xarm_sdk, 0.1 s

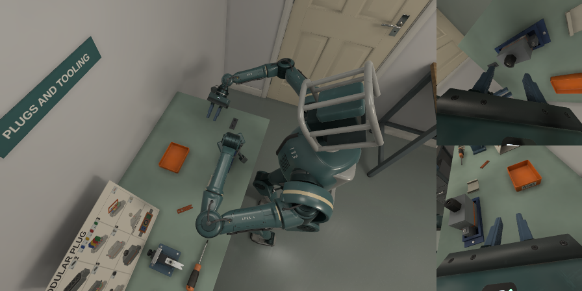R 520 -182 115, 13 80 -59, 99 -17 0, 29. L 367 -19 181, 10 -47 -88, 76 61 -23, 60. Base. Camera 257 521 1096, 15 -48 -86, -94 -33 2
right.set_servo_cartesian([520.3, -182.1, 114.5, 179.9, -53.8, 80.5])
right.set_gripper_position(228)
left.set_servo_cartesian([366.9, -18.8, 181.0, -165.1, 24.5, 135.1])
left.set_gripper_position(464)
base.move(0.0, 0.0, 0.0)

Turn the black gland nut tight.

right.set_servo_cartesian([520.3, -182.0, 114.5, 179.9, -53.8, 80.5])
left.set_servo_cartesian([363.9, -5.5, 192.0, -159.6, 32.4, 137.7])
base.move(0.0, 0.1, 0.0)
